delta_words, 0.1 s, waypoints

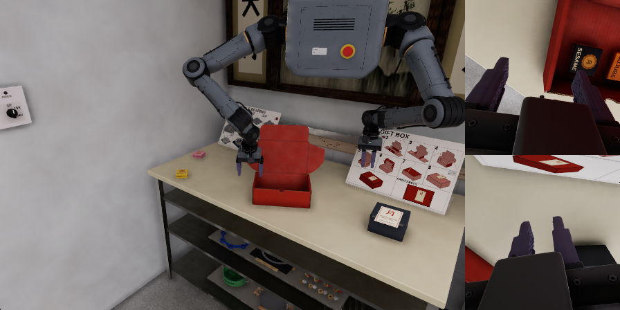R 594 588 1256, 0 99 -12, 91 -5 -41, 27. L 66 598 1214, 4 97 22, 99 0 -16, 83. Base. Camera 1533, -1 39 92, 100 2 0

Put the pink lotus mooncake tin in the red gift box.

R down 1 away 1 tipaway 0 L left 63 away 31 tipaway 2 ccw 1 B500500500
